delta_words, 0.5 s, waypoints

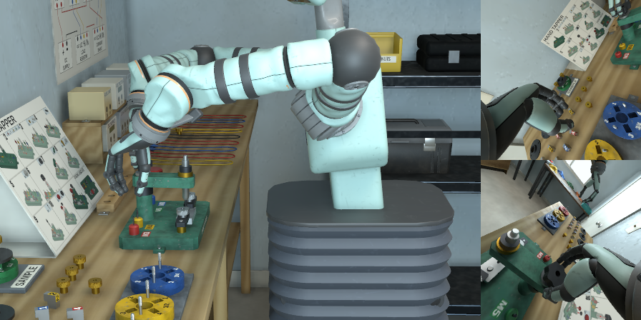R -225 455 1727, -1 100 2, -15 2 -99, 49, tips 13 9 104, 20 70 105, 6 70 105. L -195 399 1320, 0 100 0, 92 0 -40, 19, tips 13 -24 105, 20 -55 105, 5 -55 105. Base. Camera 617, 0 26 97, 100 1 0

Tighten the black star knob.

R near 1 ccw 58 tipright 1 open 1t500500500i500500500m500500500 L near 1 tipaway 0t500501500i500500500m500500499 B500500500
